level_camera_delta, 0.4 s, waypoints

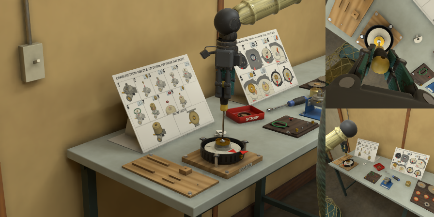R 202 554 1717, -1 100 1, 37 0 93, 31. Camera 809, 0 34 94, 100 1 0

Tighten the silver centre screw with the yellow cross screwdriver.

R501507498500544500469
